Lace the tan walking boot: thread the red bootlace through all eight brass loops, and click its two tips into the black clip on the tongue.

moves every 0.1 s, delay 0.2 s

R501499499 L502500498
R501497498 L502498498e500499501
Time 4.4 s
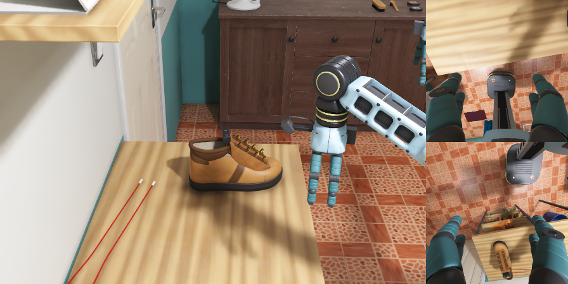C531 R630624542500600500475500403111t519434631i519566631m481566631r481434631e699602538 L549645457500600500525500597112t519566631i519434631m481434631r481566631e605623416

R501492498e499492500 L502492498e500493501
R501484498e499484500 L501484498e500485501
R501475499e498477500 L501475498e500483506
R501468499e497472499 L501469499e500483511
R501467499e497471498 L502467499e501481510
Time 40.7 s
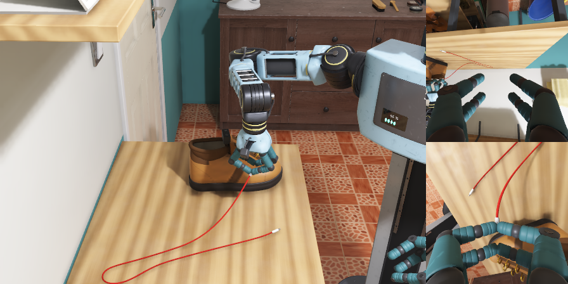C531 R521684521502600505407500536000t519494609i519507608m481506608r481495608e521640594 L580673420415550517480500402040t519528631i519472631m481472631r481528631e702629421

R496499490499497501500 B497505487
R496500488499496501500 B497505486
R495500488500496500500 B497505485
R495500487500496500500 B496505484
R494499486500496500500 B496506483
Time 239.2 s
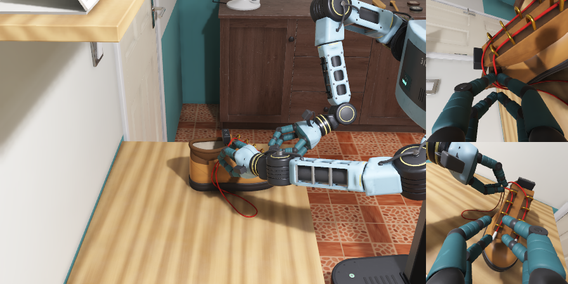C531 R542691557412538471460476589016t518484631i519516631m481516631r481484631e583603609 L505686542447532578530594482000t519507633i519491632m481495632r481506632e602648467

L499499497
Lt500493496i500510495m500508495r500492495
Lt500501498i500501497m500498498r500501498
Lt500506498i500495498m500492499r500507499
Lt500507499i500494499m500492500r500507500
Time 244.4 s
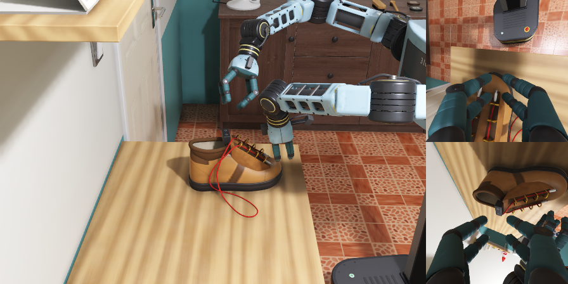C531 R512659573470573439592538500030t518477631i519523631m481523631r481477631e585615659 L545689553519593530504530405016t519516631i519484631m481483631r481517631e589617486

R496499496483505484500 L496507504495504499500
R496499495484505485500 L499502502498502500500
R497499495485505486500
R498499496488504489500
R499500497491503492500
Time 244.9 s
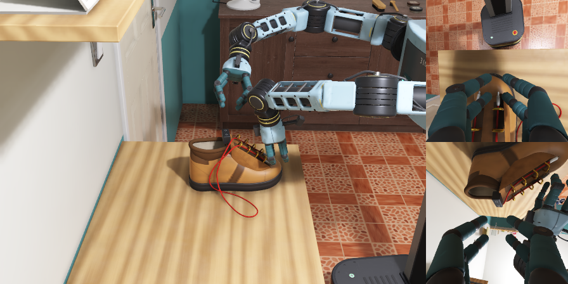C531 R509658571481560422598511484030t518477631i519523631m481523631r481477631e583623658 L543694556526595516495518402016t519516631i519484631m481483631r481517631e585621499

hold
hold
hold
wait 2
L501500498
R502499498 L501500497
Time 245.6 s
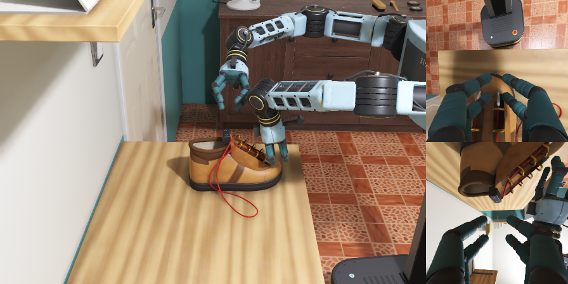C531 R508658570483553417598500480030t518477631i519523631m481523631r481477631e582627657 L543694556526595516494518402016t519516631i519484631m481483631r481517631e585621499

hold
hold
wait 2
L500501499t500501500i500499500m500499500
L497503499
L495505498
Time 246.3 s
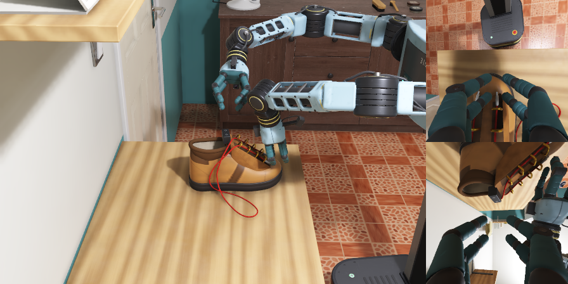C531 R508658569483553417598500480030t518477631i519523631m481523631r481477631e582627657 L543694556526595516494518402016t519516631i519484631m481483631r481517631e585621499

L493506498501501500500
L494506498
L496505499
L498504500
Li500501500m500501500r500499500
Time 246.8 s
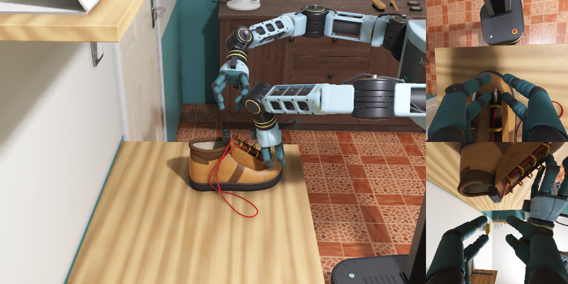C531 R508658569483553417598500480030t518477631i519523631m481523631r481477631e582627657 L541696555527595517494519402018t519517631i519483631m481483631r481517631e585623501

L500500498503502501500t500496499i500506498m500506498r500493498
L501500497506504501500t500493498i500511496m500511496r500488496
L501500496506504501500t500490496i500516494m500517493r500483493
L501501496505503500500t500494497i500510496m500512495r500487494
L500501495506505501500t500495498i500508496m500512495r500486493
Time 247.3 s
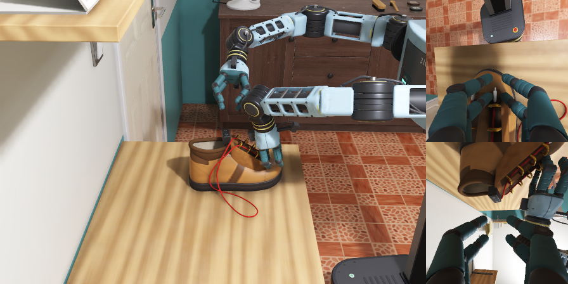C531 R508658570483553417598500480030t518477631i519523631m481523631r481477631e582627657 L540698555527595518492521402014t519515630i519486630m481485630r481514631e585625501

L500501495509507501500t500499500i500502499m500508497r500490496
L500501495508506501500t500505502i500492503m500498501r500501500
Lr500502501
Lt500503501i500496502m500501500r500499500
Lt500495498i500507497m500510496r500491496
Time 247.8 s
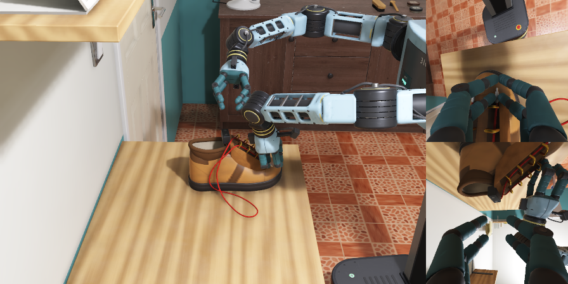C531 R508658569483553417598500480030t518477631i519523631m481523631r481477631e582627657 L540698554528592527483532407000t519510628i519494627m481490629r481509629e585627497

hold
Lt500494498i500509496m500512495r500489495
Li500507497m500513494r500489495
Lt500502501i500498501m500504498r500497499
Lt500506502i500492503m500498500r500503501
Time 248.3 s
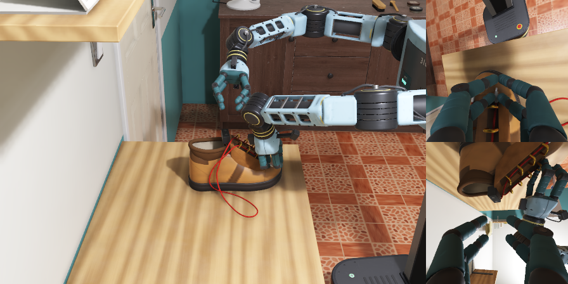C531 R508658569483553417598500480030t518477631i519523631m481523631r481477631e582627657 L540698553528592527482533407000t519508628i519496626m481490629r481508628e585627496

hold
Lt500499500i500501500m500506498r500496498
Lt500492497i500510495m500514494r500488495
L501499500i500512494m500515493r500487494
Lt500492497i500511495m500515493r500486494
Lt500497499i500505499m500511496r500490496
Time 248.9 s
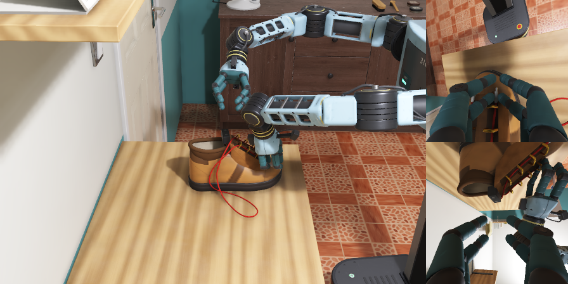C531 R508658569483553417598500480030t518477631i519523631m481523631r481477631e582627657 L540698553528592527482533407004t519512629i519491628m481488629r481509629e585627496

Lt500503502i500495503m500502501r500500501
Lt500504502i500494503m500501501r500501501
Li500495502
Lt500497499i500504499m500508497r500493497
Lt500492496i500512494m500515492r500486493
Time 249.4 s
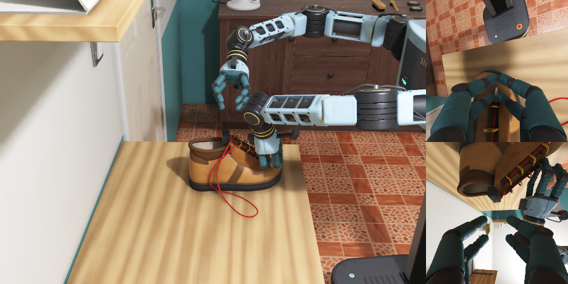C531 R508658569483553417598500480030t518477631i519523631m481523631r481477631e582627657 L540698553528592527482533407001t519510629i519493628m481489630r481509630e585627496

Lt500491496i500513494m500516492r500485493
Lt500493497i500511495m500517492r500484493
Lt500499500i500502499m500508497r500493497
Lt500503502i500495502m500502500r500499500
Lt500503502
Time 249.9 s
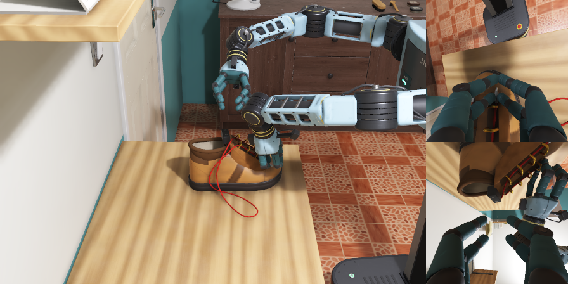C531 R508658569483553417598500480030t518477631i519523631m481523631r481477631e582627657 L540698553528592527482533407000t519507628i519496627m481490629r481508629e585627496

hold
Lt500497498i500505498m500510496r500492497
Lt500491496i500513494m500517492r500485493
Lt500491495i500514493m500517491r500484492
Lt500496498i500507496m500513494r500488494
